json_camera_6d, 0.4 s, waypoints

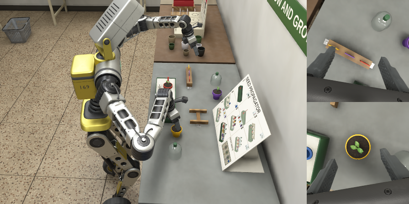R 103 102 1339, 26 64 73, 45 59 -68, 79. L 255 -324 1644, 38 64 67, 22 64 -74, 80. Base. Camera 1065, -2 -75 -66
{"right": {"position": [0.103, 0.102, 1.339], "rotation": [0.858, -0.495, 0.135, 0.445, 0.588, -0.675], "gripper": 0.079}, "left": {"position": [0.255, -0.324, 1.644], "rotation": [0.899, -0.425, -0.105, 0.216, 0.640, -0.738], "gripper": 0.080}, "base": [0.000, 0.000, 0.000]}

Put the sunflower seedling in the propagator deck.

{"right": {"position": [0.119, 0.137, 1.379], "rotation": [0.858, -0.496, 0.134, 0.445, 0.587, -0.677], "gripper": 0.079}, "left": {"position": [0.255, -0.324, 1.643], "rotation": [0.899, -0.425, -0.105, 0.216, 0.640, -0.738], "gripper": 0.080}, "base": [0.000, 0.000, 0.000]}
